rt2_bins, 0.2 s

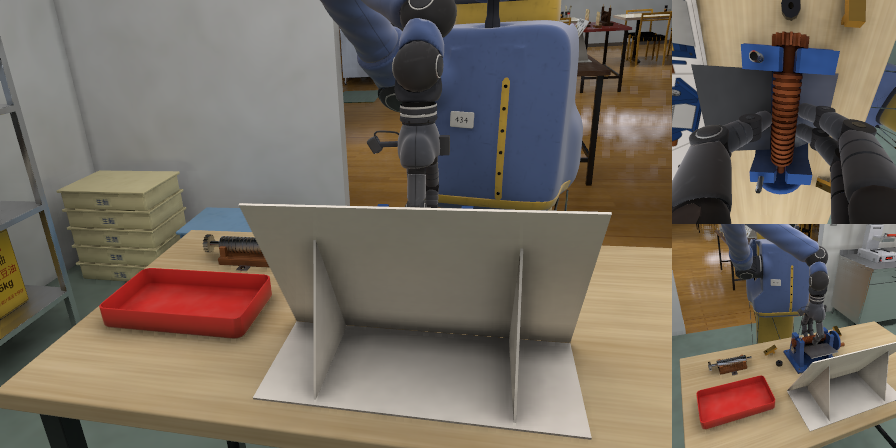R 730 24 119, 1 1 -100, -98 -21 -1, 31, tips 0 -27 176, 15 27 178, -15 27 178. Camera 1589 312 492, -82 -43 -38, -44 89 -7

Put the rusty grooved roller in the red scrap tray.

0 128 128 128 128 128 128 231 128 138 124 128 120 125 128 120 125
